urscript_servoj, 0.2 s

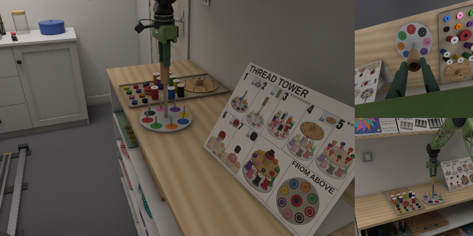R joints 5 34 93 0 53 -5, 875 -73 1037, 0 0 -100, 0 100 0, 30. Torso joints 597. Base. Camera 535 -995 1369, 34 81 -48, 92 -39 0
servoj([0.0896, 0.5966, 1.6295, 0.0000, 0.9182, -0.0894])
rq_move(182)
set_torso([0.597])
set_base([0.000, 0.000, 0.0000])

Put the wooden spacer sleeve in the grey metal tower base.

servoj([0.0896, 0.6056, 1.6415, 0.0001, 0.8961, -0.0895])
rq_move(255)
